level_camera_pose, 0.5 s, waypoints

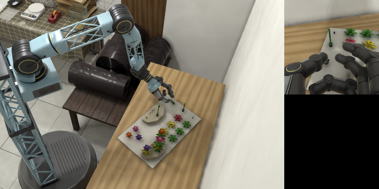R 247 1530 1178, 76 50 -42, -53 10 -84, 16, tips 0 -21 176, 30 32 178, 0 18 178, -30 -25 119. Base. Camera 2470, 3 79 62, 100 -4 0
R562883545576550458447510416016t500500500i500500500m500500500r500500500 B500500500

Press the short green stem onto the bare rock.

R562883548568541439427528438016
